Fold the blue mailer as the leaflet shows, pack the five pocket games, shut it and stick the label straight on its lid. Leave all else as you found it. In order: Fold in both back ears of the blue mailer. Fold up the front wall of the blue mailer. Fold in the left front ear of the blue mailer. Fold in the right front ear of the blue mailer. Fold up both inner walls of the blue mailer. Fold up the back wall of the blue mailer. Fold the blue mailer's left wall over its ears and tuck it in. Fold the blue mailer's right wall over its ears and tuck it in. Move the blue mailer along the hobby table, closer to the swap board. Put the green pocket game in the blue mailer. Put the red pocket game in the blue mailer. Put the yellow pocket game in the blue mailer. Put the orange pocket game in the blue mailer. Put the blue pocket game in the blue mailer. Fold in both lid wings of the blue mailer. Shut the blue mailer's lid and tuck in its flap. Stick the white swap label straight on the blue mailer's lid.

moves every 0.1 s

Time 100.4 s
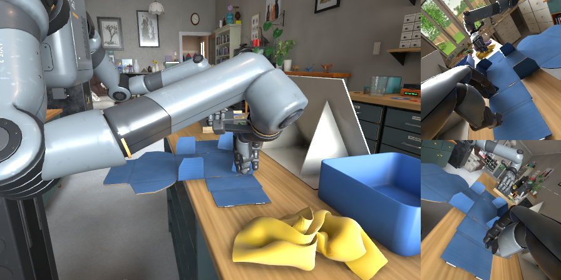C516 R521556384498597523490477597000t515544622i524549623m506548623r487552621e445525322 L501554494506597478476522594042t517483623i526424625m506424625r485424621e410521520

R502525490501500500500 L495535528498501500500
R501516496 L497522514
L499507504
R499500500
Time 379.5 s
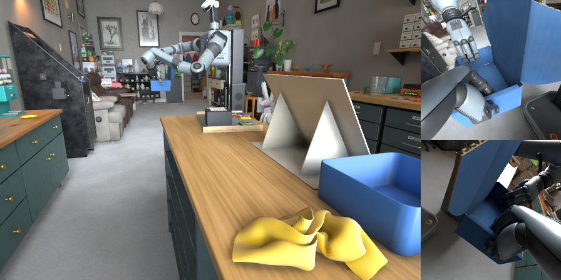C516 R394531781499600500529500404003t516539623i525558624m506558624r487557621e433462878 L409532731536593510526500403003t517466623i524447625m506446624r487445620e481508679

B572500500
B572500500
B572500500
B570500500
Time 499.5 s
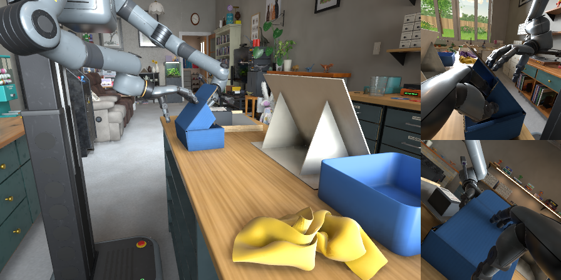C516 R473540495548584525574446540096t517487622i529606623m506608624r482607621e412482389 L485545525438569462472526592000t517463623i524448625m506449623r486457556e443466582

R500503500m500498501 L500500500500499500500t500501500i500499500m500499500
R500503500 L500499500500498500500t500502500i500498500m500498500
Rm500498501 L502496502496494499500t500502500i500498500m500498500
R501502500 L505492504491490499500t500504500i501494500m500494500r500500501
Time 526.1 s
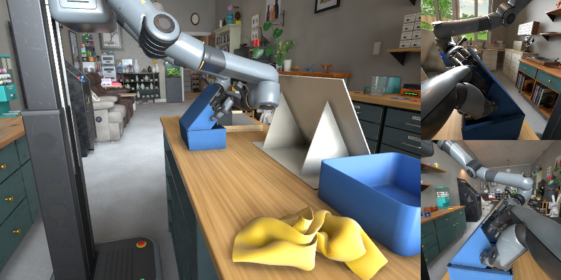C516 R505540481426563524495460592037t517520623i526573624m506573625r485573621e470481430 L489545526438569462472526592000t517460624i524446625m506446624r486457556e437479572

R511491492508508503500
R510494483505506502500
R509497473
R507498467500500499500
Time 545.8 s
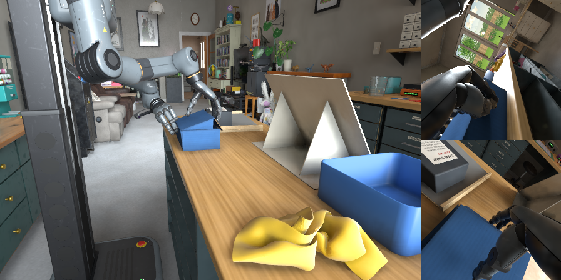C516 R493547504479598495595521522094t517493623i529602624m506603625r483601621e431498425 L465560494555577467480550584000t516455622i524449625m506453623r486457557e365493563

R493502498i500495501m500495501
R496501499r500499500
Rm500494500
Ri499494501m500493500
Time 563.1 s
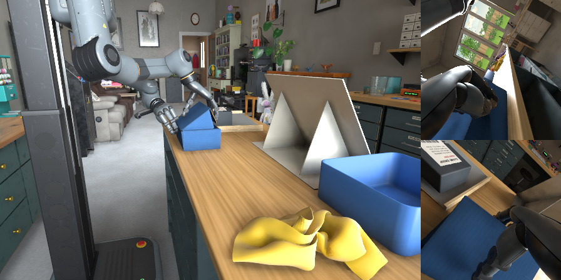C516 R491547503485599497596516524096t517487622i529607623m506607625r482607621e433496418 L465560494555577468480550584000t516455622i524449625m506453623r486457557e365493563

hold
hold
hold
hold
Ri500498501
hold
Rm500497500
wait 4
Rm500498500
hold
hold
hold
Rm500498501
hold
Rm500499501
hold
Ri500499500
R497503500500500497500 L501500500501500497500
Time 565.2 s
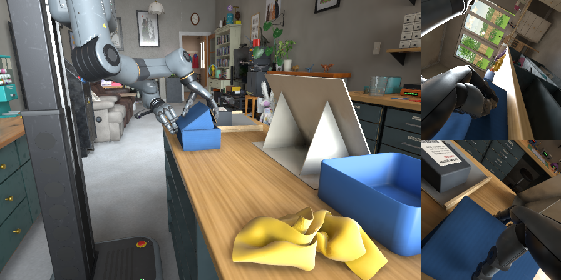C516 R491547503485599497596515524096t517487622i529606623m506607625r482607621e433496418 L466560494556576468480550584000t516455622i524449625m506453623r486457557e365493563

R495505499501500493500m500498500 L500501500502500493500
R495505499502500493500 L499501500502500491500
R497504499501500496500 L499501500502500491500
R498504499501500497500i500498501 L501501500502500494500
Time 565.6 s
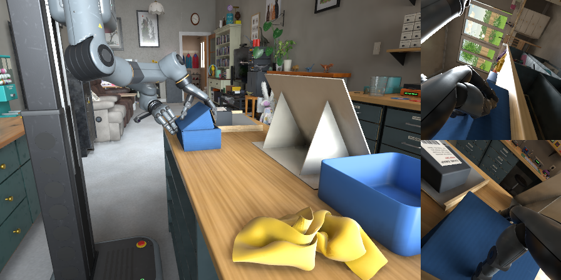C516 R489549503494600498597507524096t517487622i529607623m506607625r482607621e430496416 L465560494565570470486550586000t516455622i524449625m506453623r486457557e364493561

R499503500501500497500e500499495
R500503500501500498500
R501502500500500498500
Rt500502501
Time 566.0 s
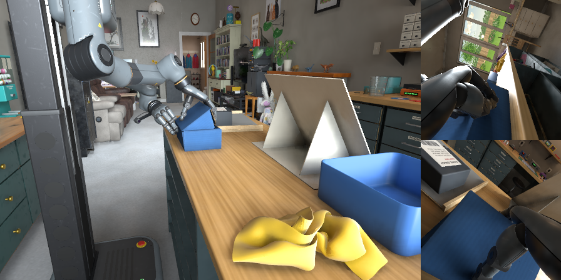C516 R489550503497600499597503524096t517485621i529606623m506607625r482607621e430496415 L466560494565570470487549586000t516455622i524449625m506453623r486457557e363493561

Rt500503501i500498500
Rt500504501
R500502499i500498500
Rt500505502i500497501
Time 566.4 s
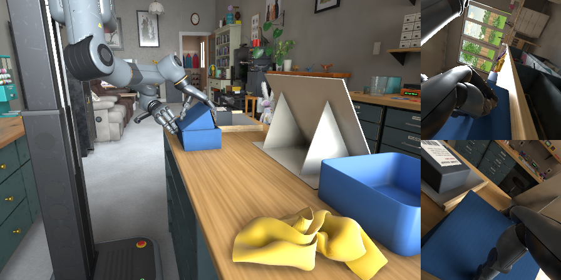C516 R489550503497600499597504524096t517485621i529606623m506607625r482607621e430496415 L466560494566570470487549586000t516455622i524449625m506453623r486457557e363493561

Ri499495502m500499500
Rt501506502i499493502
Ri499492502
Rt501506502i499492502
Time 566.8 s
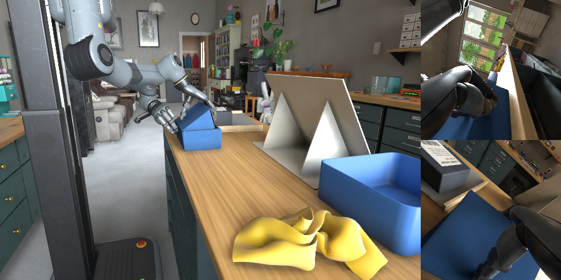C516 R489550503496600499597504524096t517485621i529602624m506606625r482607621e430496415 L466560494566570470487549586000t516455622i524449625m506453623r486457557e363493561

Ri499492502m500501500
Rt501507502i499491502
Ri499492502
Ri499492502
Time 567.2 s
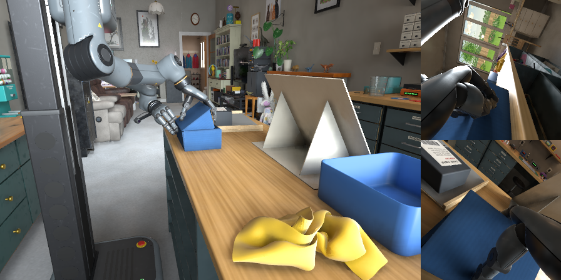C516 R489550503496600499597504524096t517486621i528598625m506607625r482607621e430496415 L466560494565570470487549586000t516455622i524449625m506453623r486457557e363493561

Rt501507502i499493502
Rt501508502i499494501
hold
Ri500496501
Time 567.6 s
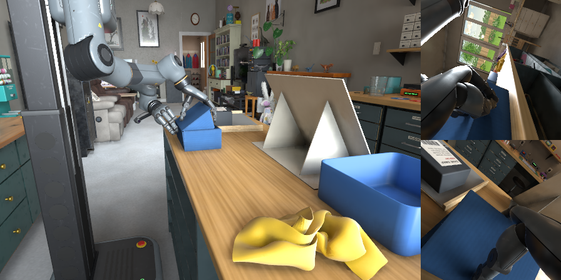C516 R489550503496600499597504524096t517486621i528596626m506607625r482607621e430496415 L466560494565570470487549586000t516455622i524449625m506453623r486457557e363493561

Rt501509503
Rt501509502
Ri500496500
Ri500497500
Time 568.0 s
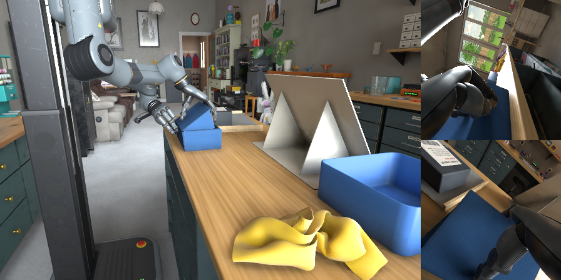C516 R489550503496600499597504524096t517487622i528597626m506607625r482607621e430496415 L466560494565570470487549586000t516455622i524449625m506453623r486457557e363493561

Rt500508502i500498500
Rt500506501i500497501
Rt500504500i500497501
Ri500496501
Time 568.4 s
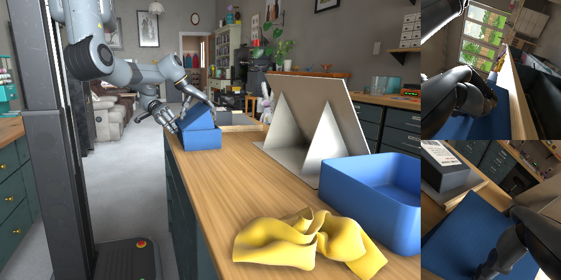C516 R489550503496600499597504524096t517488621i528599625m506607625r482607621e430496415 L466560494565570470487549586000t516455622i524449625m506453623r486457557e363493561

hold
Rt500505501
hold
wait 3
R503498500499500506500
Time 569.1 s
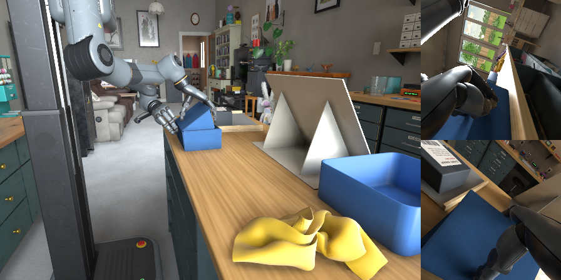C516 R489550503495600499597505524096t517488621i528598625m506607625r482607621e430496415 L466560494565570470487549586000t516455622i524449625m506453623r486457557e363493561

R505494500497499513500
R506492501496499516500t500504501
R505491502495500517500t500498501
R505491502495500517500t500496500
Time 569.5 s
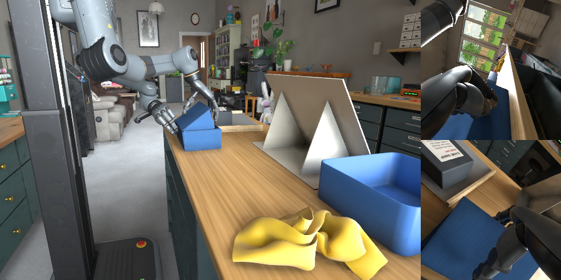C516 R491546503471595492592530523095t517490623i528598626m506607625r482607621e436497421 L466560494565570470487549586000t516455622i524449625m506453623r486457557e363493561

R506491502496499517500t500496500
R506492502496499517500t500498499
R506493502496500516500
R506494502496500514500
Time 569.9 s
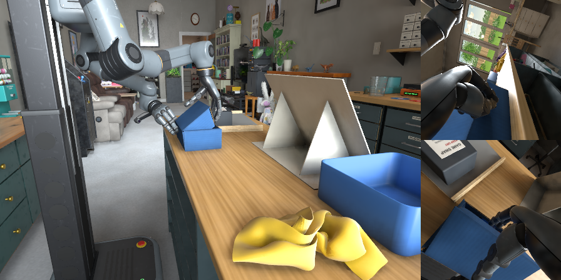C516 R492543504448585487582553521096t517487621i528598626m506607625r482607621e444496430 L466560494565570470487549586000t516455622i524449625m506453623r486457557e363493561

R505495502497500511500
R502497501498500506500i500497500
L500500500
hold
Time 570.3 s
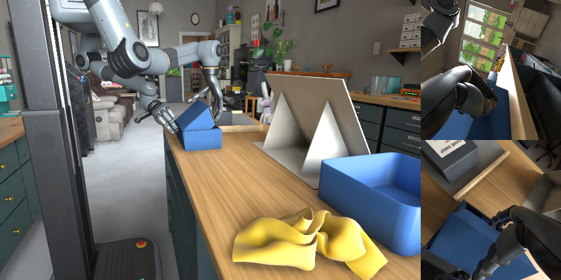C516 R493542504442580485577560520096t517487621i528597625m506607625r482607621e448495434 L466560494565570470487549586000t516455622i524449625m506453623r486457557e363493561

Ri499495502
R500501499
Rt499486495i499489503
Rt500496499
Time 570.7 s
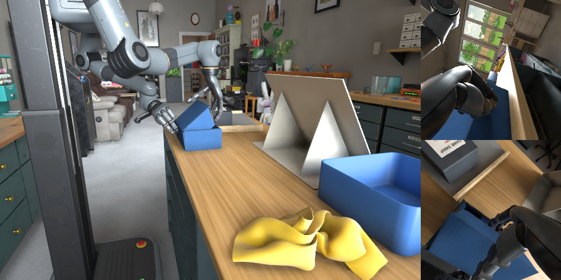C516 R493542504442580485578560520096t516482620i528594627m506607625r482607621e448495434 L466560494565570470487549586000t516455622i524449625m506453623r486457557e363493561

Rt501509503
Rt503523505
Rt504529504
Rt503525501
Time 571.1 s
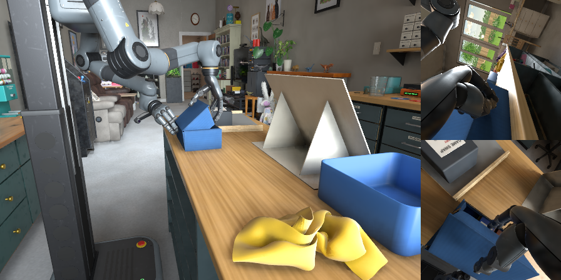C516 R493542504442580485578560520076t520506625i527590628m506607625r482607621e448495434 L466560494565570470487549586000t516455622i524449625m506453623r486457557e363493561

Rt502518499
Rt501510499i500497500
Rt501506499
Rt501508499
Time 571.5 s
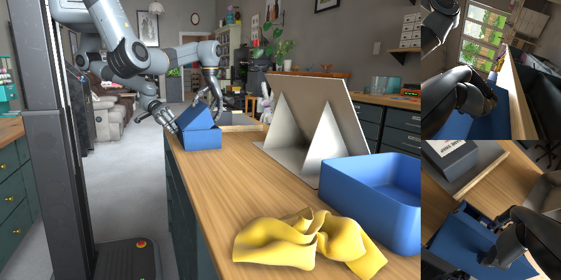C516 R493542504442580485578560520065t521516624i527588628m506607625r482607621e448495434 L466560494565570470487549586000t516455622i524449625m506453623r486457557e363493561

Rt501511499 Lt506470482
Rt502513499
Rt502513499 Lt506469482
hold
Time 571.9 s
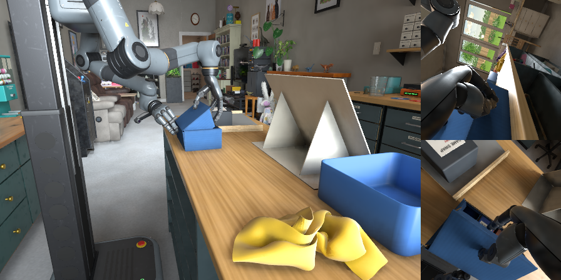C516 R493542504442580485578560520056t522524624i527586628m506607625r482607621e448495434 L466560494565570470487549586000t516455622i524449625m506453623r486457557e363493561

Rt501505499
Lt506470482
hold
Lt506469482
hold
hold
Lt506470482
hold
Lt506469482
hold
hold
Lt506470482
hold
Lt506469482
hold
hold
Lt506470482
hold
Lt506469482
hold
hold
Lt506470482
hold
Lt506469482
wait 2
R499503500501499495500 Lt506470482
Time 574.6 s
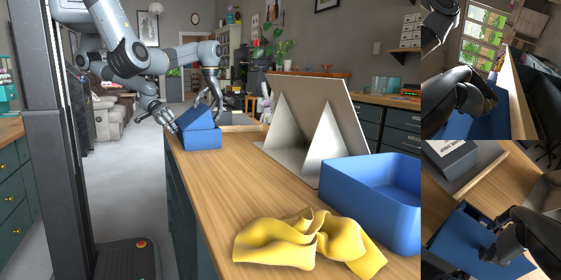C516 R493542504443581485578559520056t522525624i527586628m506607625r482607621e448495434 L466560494565570470487549586000t516455622i524449625m506453623r486457557e363493561

R499506501503499490500
R499506500503500490500 Lt506469482
R499506500502500491500
R500506500503500490500
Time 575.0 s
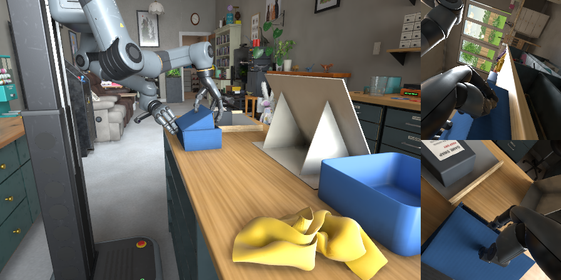C516 R494544504456589488586545523054t522526623i527586628m506607625r482607621e445496430 L466560494565570470487549586000t516455622i524449625m506453623r486457557e363493561

R500507500504500487500 Lt506470482
R498507499504500484500
R496506499504500485500e487500482 Lt506469482
R497504499503500490500
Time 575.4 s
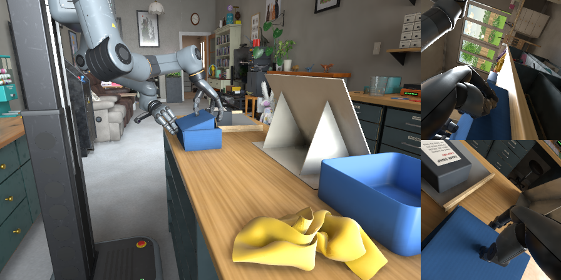C516 R494546504476597494594525525053t523528623i527586628m506607625r482607621e439496423 L466560494565570470487549586000t516455622i524449625m506453623r486457557e363493561

R498503500
Lt506470482
hold
Lt506469482
hold
hold
Lt506470482
hold
Lt506469482
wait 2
Lt506470482
hold
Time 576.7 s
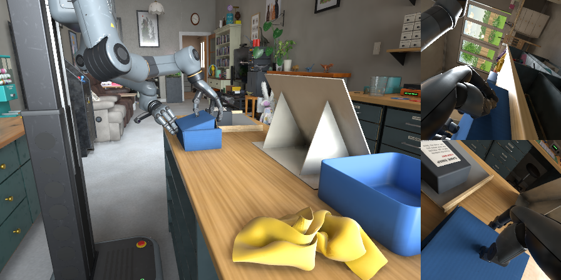C516 R494547504478597494594523525053t522528623i527587628m506607625r482607621e438496422 L466560494565570470487549586000t516454622i524448625m506453623r486457557e363493561

Lt506469482
hold
hold
Lt506470482
hold
Lt506469482
hold
hold
Lt506470482
hold
Lt506469482
hold
hold
Lt506470482
hold
Lt506469482
hold
hold
Lt506470482
hold
Lt506469482
hold
hold
Lt506470482
hold
Lt506469482
hold
hold
Lt506470482
hold
Lt506469482
hold
hold
Lt506470482
hold
Lt506469482
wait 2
Lt506470482
hold
R499501500 L497495508
R500498500 L489486523t506469482
R500495500 L483478535499500501500
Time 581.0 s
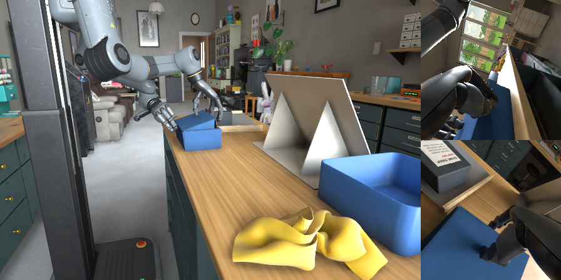C516 R494546504477597494594523525053t523528623i527587628m506607625r482607621e438496422 L464557498565570471486549586000t516454621i524448625m506453623r486457557e360491564

R501491501t499491501 L483475539498501502500
R501489501t499491501 L489474539496503505500t506470482
R502486500i500501500 L497473538494504509500m500513491
R503488500 L502478530495504510500
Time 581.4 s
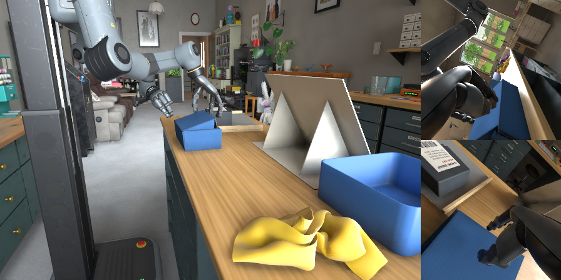C516 R495542505478597494594523525059t522520624i527585628m506607625r482607621e439496422 L458546515559573465485552584000t516454621i524448625m506453623r486457557e354483576

R502494500 L502489514497503506500t506469482m500514491
L501497503
Lt506470482
Lm500513491
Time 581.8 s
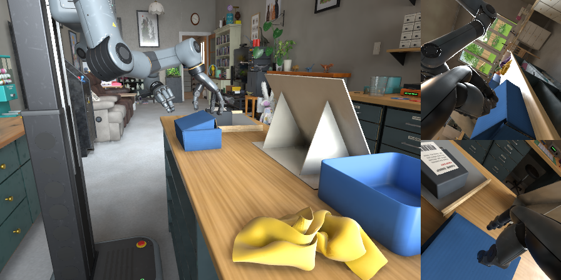C516 R495540505477597494594523525061t522519624i527586628m506607625r482607621e440496422 L459543519554575462485554583000t516454621i524448625m506453623r486457557e356481580

R500500500
Lm500514491
Lt506469482
hold
